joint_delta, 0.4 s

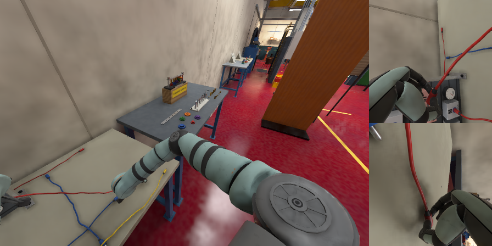R joints 81 22 -109 76 75 -100 119, 520 -147 6, -8 -57 -82, 99 -14 0, 3, tips 15 27 90, 15 49 91, 6 36 59. L joints 40 10 -1 100 22 -116 22, 574 278 205, 8 57 -82, -99 14 0, 3, tips 14 -27 91, 16 -48 92, 5 -38 54. Torso joints 290. Base. Head -38 31. Camera 107 -55 637, 64 -52 -57, -61 -79 5

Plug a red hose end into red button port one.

R542555507590450552410497t501506498i501493497m500500496 L474535477547591495461497t501496498i501504498m500500500 T501 B500500500
